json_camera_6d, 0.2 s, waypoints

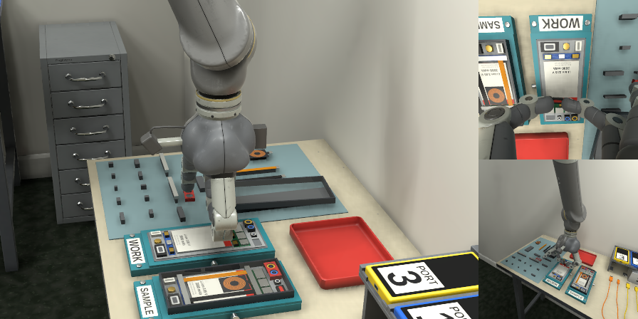R -31 94 1067, -2 89 45, -16 -45 88, 11, tips 0 -19 158, 30 117 163, 0 15 160, -30 117 163. Base. Camera 590, 1 -90 -44
{"arm": {"position": [-0.031, 0.094, 1.067], "rotation": [-0.986, 0.057, -0.156, -0.165, -0.446, 0.880], "gripper": 0.011, "thumb": [0.000, -0.019, 0.158], "index": [0.030, 0.117, 0.163], "middle": [0.000, 0.015, 0.160], "ring": [-0.030, 0.117, 0.163]}, "base": [0.000, 0.000, 0.000]}

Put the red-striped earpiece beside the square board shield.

{"arm": {"position": [0.004, 0.096, 1.065], "rotation": [-0.978, 0.082, -0.192, -0.207, -0.464, 0.861], "gripper": 0.007, "thumb": [0.000, -0.017, 0.157], "index": [0.030, 0.116, 0.164], "middle": [0.000, 0.014, 0.160], "ring": [-0.030, 0.115, 0.164]}, "base": [0.000, 0.000, 0.000]}
